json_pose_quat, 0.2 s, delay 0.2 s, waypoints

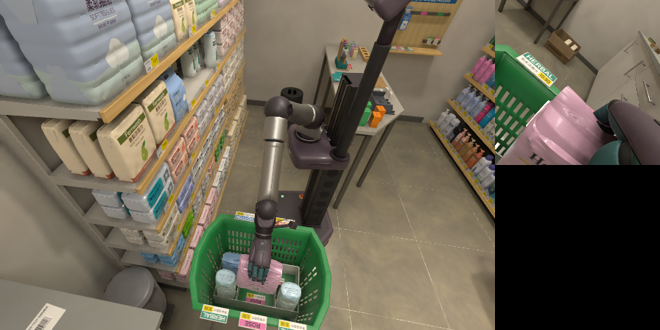R 308 609 822, 5 10 -99, 10 99 11, 52, tips 16 17 125, 20 90 128, 4 78 126, -13 85 122, -28 86 109. Base. Camera 381 964 1702, -1 -72 -69, -100 0 2
{"arm": {"position": [0.308, 0.609, 0.822], "rotation": [0.024, 0.053, 0.997, 0.052], "gripper": 0.052, "thumb": [0.016, 0.017, 0.125], "index": [0.020, 0.090, 0.128], "middle": [0.004, 0.078, 0.126], "ring": [-0.013, 0.085, 0.122], "little": [-0.028, 0.086, 0.109]}, "base": [0.000, 0.000, 0.000]}

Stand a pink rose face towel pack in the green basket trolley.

{"arm": {"position": [0.307, 0.606, 0.734], "rotation": [0.025, 0.050, 0.997, 0.053], "gripper": 0.036, "thumb": [0.016, 0.035, 0.121], "index": [0.020, 0.091, 0.127], "middle": [0.004, 0.073, 0.124], "ring": [-0.013, 0.084, 0.122], "little": [-0.028, 0.085, 0.109]}, "base": [0.000, 0.000, 0.001]}
